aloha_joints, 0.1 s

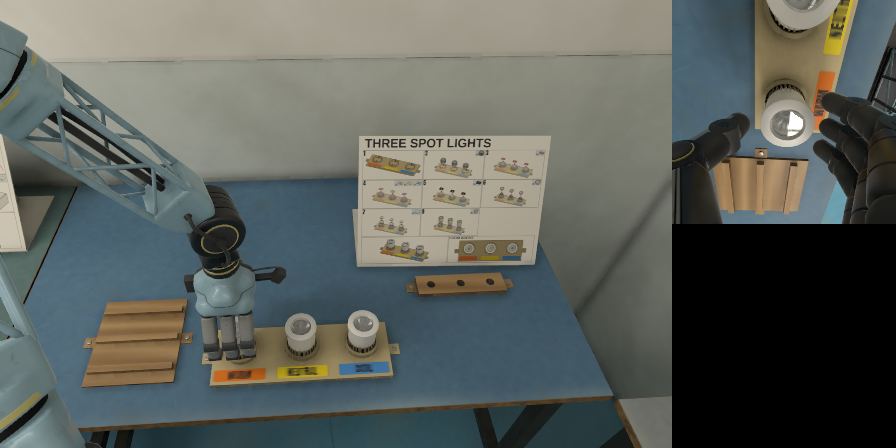R joints -35 40 -49 138 65 33 110, 475 -59 88, -3 1 -100, -100 -3 3, 76, tips 0 -50 176, 30 47 178, 0 50 178, -30 47 178. Torso joints 542. Base. Camera -16 -194 873, 69 -7 -72, -8 -100 2
[-0.608, 0.698, -0.863, 2.405, 1.128, 0.577, 1.918, 0.50, 0.000, -0.050, 0.176, 0.030, 0.047, 0.178, 0.000, 0.050, 0.178, -0.030, 0.047, 0.178, 0.542, 0.000, 0.000, 0.000]

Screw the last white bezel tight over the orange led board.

[-0.630, 0.682, -0.892, 2.405, 1.092, 0.591, 1.948, 0.61, 0.000, -0.060, 0.176, 0.030, 0.058, 0.178, 0.000, 0.059, 0.178, -0.030, 0.058, 0.178, 0.542, 0.000, 0.000, 0.000]
